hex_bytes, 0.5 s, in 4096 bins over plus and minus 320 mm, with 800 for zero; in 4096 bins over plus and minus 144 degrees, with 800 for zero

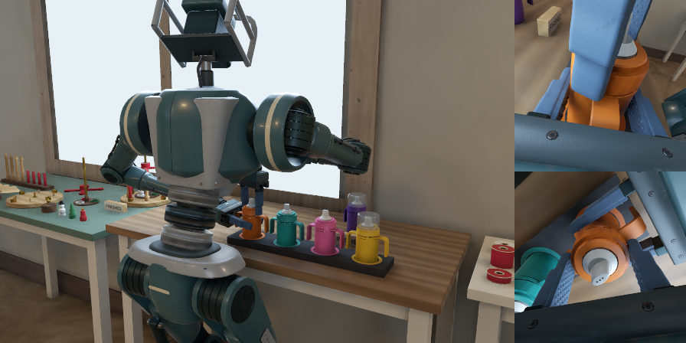R -17 376 1313, 0 100 0, -61 0 79, 58. L -11 420 1309, 84 21 -50, -51 2 -86, 56. Base. Camera 483, 0 19 98, 100 0 0

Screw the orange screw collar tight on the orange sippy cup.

7FC8017FF8008008BA860800800800800800800907800800800
